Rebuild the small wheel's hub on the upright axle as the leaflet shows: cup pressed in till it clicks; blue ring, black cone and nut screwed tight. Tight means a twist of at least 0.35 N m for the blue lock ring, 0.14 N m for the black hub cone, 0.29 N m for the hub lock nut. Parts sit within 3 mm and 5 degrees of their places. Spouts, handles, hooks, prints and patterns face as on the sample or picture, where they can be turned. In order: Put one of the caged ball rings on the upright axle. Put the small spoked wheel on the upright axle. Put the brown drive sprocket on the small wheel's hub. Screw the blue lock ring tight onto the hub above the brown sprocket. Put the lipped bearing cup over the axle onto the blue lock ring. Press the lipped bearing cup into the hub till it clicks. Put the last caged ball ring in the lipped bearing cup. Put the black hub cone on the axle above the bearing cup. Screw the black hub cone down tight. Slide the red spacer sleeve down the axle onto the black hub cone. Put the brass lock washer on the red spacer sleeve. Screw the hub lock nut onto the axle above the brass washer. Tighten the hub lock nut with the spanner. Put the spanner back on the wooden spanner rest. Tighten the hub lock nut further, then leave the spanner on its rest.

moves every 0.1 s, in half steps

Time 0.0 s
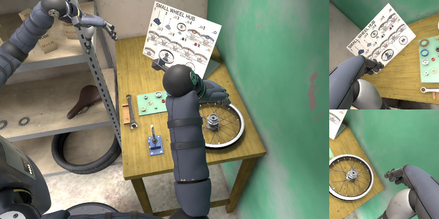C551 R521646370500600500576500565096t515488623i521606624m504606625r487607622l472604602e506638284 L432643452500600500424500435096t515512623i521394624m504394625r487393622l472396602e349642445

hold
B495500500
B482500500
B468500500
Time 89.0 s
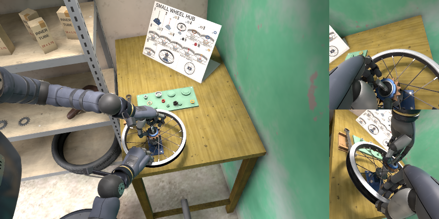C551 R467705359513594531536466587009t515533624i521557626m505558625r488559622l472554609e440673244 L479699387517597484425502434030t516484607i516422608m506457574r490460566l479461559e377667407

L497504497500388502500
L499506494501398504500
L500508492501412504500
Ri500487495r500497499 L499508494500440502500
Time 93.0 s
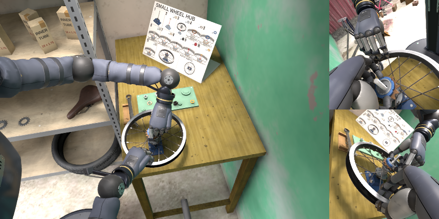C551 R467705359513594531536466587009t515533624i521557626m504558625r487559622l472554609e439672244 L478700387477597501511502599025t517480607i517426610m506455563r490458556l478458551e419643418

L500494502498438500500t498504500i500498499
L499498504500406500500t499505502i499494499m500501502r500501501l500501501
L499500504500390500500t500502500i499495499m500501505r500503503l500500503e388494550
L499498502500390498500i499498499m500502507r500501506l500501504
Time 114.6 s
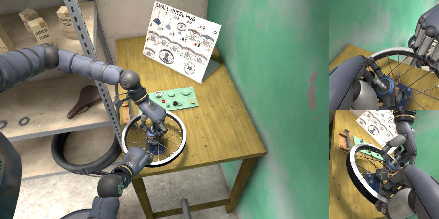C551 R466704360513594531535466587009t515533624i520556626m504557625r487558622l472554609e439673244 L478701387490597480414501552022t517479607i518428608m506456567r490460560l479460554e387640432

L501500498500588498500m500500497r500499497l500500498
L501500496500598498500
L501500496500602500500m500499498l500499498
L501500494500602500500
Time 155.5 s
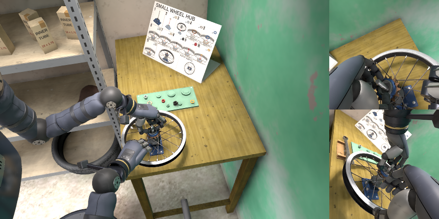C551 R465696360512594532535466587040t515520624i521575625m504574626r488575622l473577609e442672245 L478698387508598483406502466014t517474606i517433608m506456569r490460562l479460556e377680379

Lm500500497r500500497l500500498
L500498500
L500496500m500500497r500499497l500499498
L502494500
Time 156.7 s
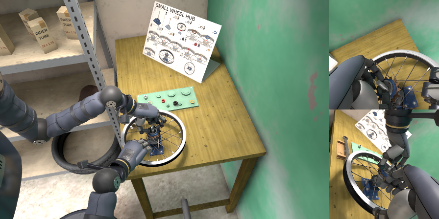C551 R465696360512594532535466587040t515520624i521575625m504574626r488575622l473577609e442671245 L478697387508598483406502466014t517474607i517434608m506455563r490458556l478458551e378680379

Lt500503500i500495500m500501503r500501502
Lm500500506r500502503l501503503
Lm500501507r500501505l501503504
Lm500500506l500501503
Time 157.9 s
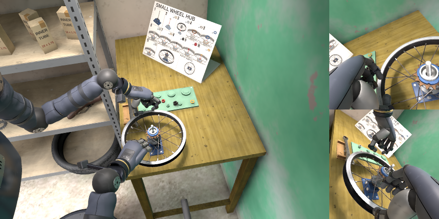C551 R465696360512594532535466587040t515520624i521575625m504574626r488575622l473577609e442672245 L472698412509598483408502461019t517477607i517429608m506456574r490460566l479461559e372677390

L478532589500492500500
L479536587500492500500
L481538585502492500500
L484538573502492500500
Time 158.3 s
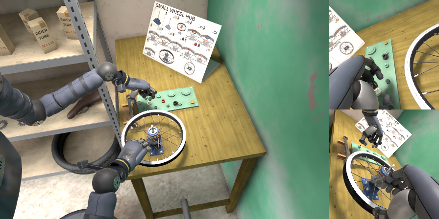C551 R465696360512594532535466587040t515520624i521575625m504574626r488575622l473577609e442672245 L467706431510598484410502456019t517477607i517429608m506456574r490460566l479461559e370674395

L489538560500494500500
L496536538
L503532520502498500500e511504495
L503520505
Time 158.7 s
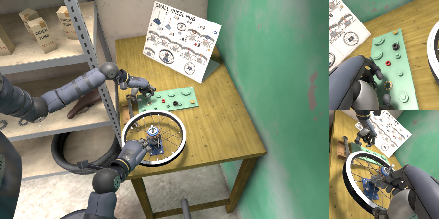C551 R465696360512594532535466587040t515520624i521575625m504574626r488575622l473577609e442672245 L466714440510598484412502453019t517477607i517429608m506456574r490460566l479461559e371673397

L502506500
hold
hold
L510512506
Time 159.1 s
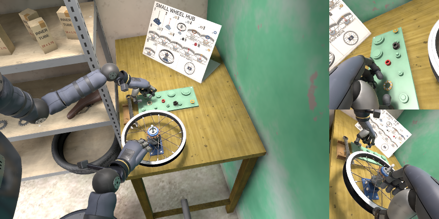C551 R465696360512594532535466587040t515520624i521575625m504574626r488575622l473577609e442672245 L466715441511598485412502453019t517477607i517429608m506456574r490460566l479461559e372673397

L517524510
L517528510
L512526506
L507524503
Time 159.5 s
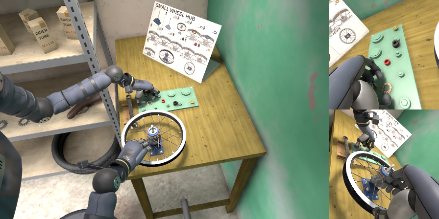C551 R465696360512594532535466587040t515520624i521575625m504574626r488575622l473577609e442672245 L470720443510598485412502453019t517477607i517429608m506456574r490460566l479461559e375673397

L502520501
L500512500
hold
hold
L500502498
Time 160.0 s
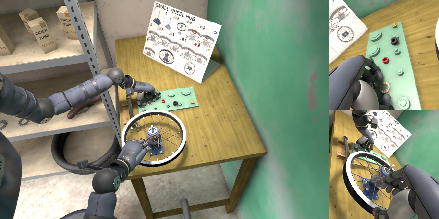C551 R465696360512594532535466587040t515520624i521575625m504574626r488575622l473577609e442672245 L470723443510598485412502453019t517477606i517429608m506456574r490460566l479461559e376674397

hold
L501502498
hold
L500502498
hold
Lt500496500i500505500
Lt501489500i501512500
Lt501489500i501512500
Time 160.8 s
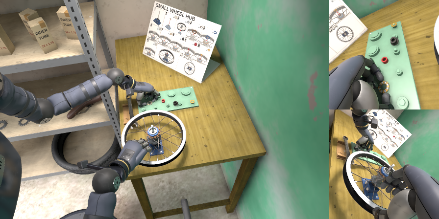C551 R465696360512594532535466587040t515520624i521575625m504574626r488575622l473577609e442672245 L470723442510598485412502453012t517473606i517434608m506456574r490460566l479461559e376674397

Li501506499
Lt500503499i501502498
Lt500500497i501505496m500500498r500500498l500500498
Lt500497497i501508495m500500497r500500497l501500497
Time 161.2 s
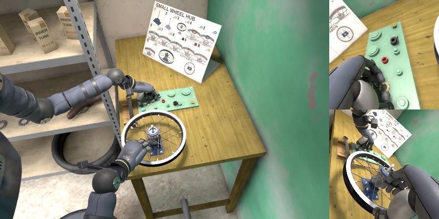C551 R465696360512594532535466587040t515520624i521575625m504574626r488575622l473577609e442672245 L470723442510598485412502453010t517472606i518437608m506456573r490460565l479461559e376674397

Lt500495498i501506497m500500497r500500497
Lt500494498i501508497m500500497r500500497l501499497
Lm500500497r500500497
Lm500500497r500500497l500500498
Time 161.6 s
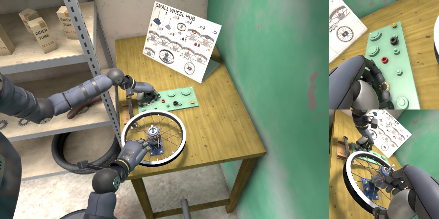C551 R465696360512594532535466587040t515520624i521575625m504574626r488575622l473577609e442672245 L470723442510598485412502453009t518471606i518437608m507456569r490460561l479460555e376674397

Li502509496m500500497r500500497l500500498
hold
L501496498m500500497r500499497l500499498
L502474489
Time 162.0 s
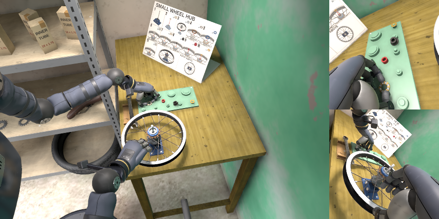C551 R465696360512594532535466587040t515520624i521575625m504574626r488575622l473577609e442672245 L470723442510598485412502453009t518471607i518437608m507456566r490460558l479460553e376674397

L505446476500502500500
L507430451500504500500m500499498r499499499l500499499
L510426430500506500500
L514428417500506500500
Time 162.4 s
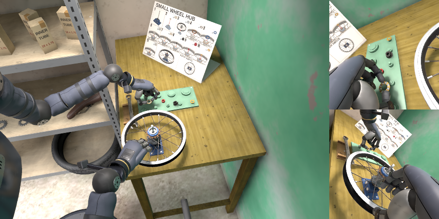C551 R465696360512594532535466587040t515520624i521575625m504574626r488575622l473577609e442672245 L471709432510598485410502456009t518471607i518437608m507455563r490458557l478459551e374674395

L515430414500506500500r500498499
L515436412498506500500
L514442409498508500500e519512477
L515450404500508500500
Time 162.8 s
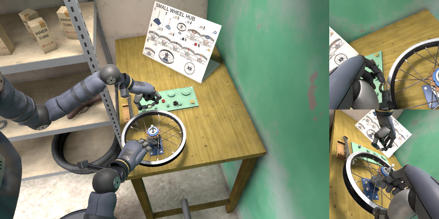C551 R465696360512594532535466587040t515520624i521575625m504574626r488575622l473577609e442672245 L474695413509598484408502460010t518471607i518437608m507455563r490457556l478459551e376677390

L516460400500508500500
L515470406500508500500
L514478417500506500500
L510492438498504500500
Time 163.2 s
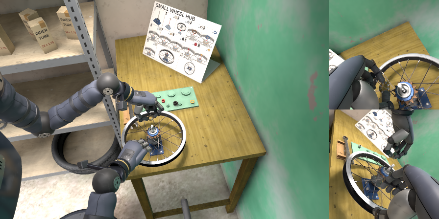C551 R465696360512594532535466587040t515520624i521575625m504574626r488575622l473577609e442672245 L478688392509598485407503465010t518471607i518437608m507455563r490457556l478459551e380679384

L506504462
L502506483
L501502496500502500500
hold
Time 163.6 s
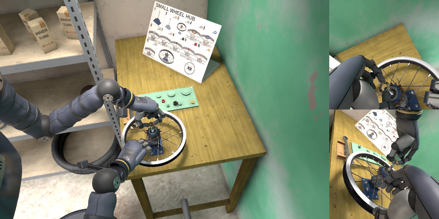C551 R465696360512594532535466587040t515520624i521575625m504574626r488575622l473577609e442672245 L478688387508598484406502466010t518471607i518437608m507455563r490457556l478459551e381680382

hold
L500500500508500500500
L498500500515500503500
L498502499519498502500
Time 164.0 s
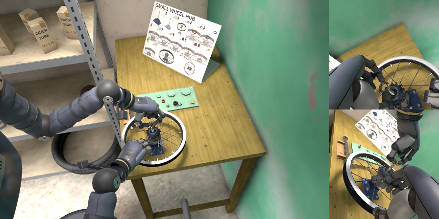C551 R465696360512594532535466587040t515520624i521575625m504574626r488575622l473577609e442672245 L478688387508599489406504466010t518471607i518437608m507455563r490457556l478459551e381680382

L500502500519498502500
L500502498519500502500
L500502500519500502500
L498504500517500502500
